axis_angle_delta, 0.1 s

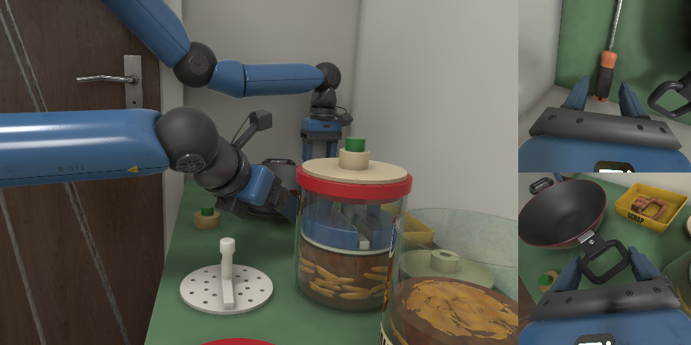R 417 -92 59, 63 52 -57, 63 -77 0, 83. L 648 249 47, 0 2 -100, -100 -5 0, 54. Base. Camera 239 -651 252, 26 94 -23, 96 -26 3

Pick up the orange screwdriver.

right position: 0.0 0.0 0.0; gripper: 7.4
left position: 0.0 0.5 -1.8; rotation: -0.68 -0.27 -0.68 0.4
base: 0.0 0.0 0.0
